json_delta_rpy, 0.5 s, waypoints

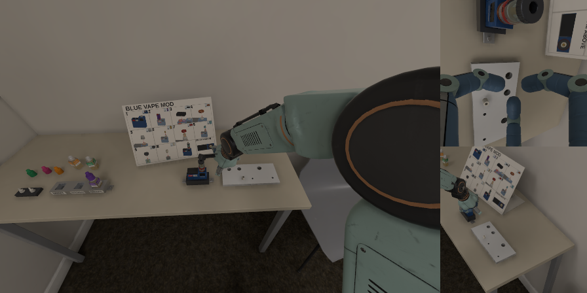R 505 182 982, 45 15 -88, 84 -39 37, 23, tips 0 -20 132, 17 9 132, -16 10 132. Camera 56 207 1498, 73 -3 -69, -4 -100 0

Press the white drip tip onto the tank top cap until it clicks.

{"arm": {"position": {"x": -3.6, "y": -74.2, "z": -39.9}, "rotation": {"roll": -11.3, "pitch": 15.7, "yaw": 27.0}, "grip": 0.17, "thumb": {"thumb_x": 0.0, "thumb_y": -0.4, "thumb_z": 0.3}, "index": {"index_x": 0.8, "index_y": 0.5, "index_z": 0.4}, "middle": {"middle_x": -1.1, "middle_y": 0.7, "middle_z": 0.5}}}
